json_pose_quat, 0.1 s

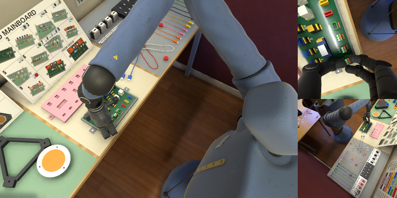R 575 131 768, -4 0 -100, -93 37 3, 0, tips 0 -13 158, 15 12 160, -15 5 158. Base. Camera 233 352 1618, 27 -44 -85, -83 -56 3
{"arm": {"position": [0.575, 0.131, 0.768], "rotation": [0.017, 0.563, -0.827, -0.009], "gripper": 0.000, "thumb": [0.000, -0.013, 0.158], "index": [0.015, 0.012, 0.160], "middle": [-0.015, 0.005, 0.158]}, "base": [0.000, 0.000, 0.000]}

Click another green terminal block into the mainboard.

{"arm": {"position": [0.575, 0.130, 0.769], "rotation": [0.017, 0.577, -0.817, -0.009], "thumb": [0.000, -0.001, 0.152], "index": [0.015, 0.000, 0.154], "middle": [-0.015, 0.000, 0.155]}}
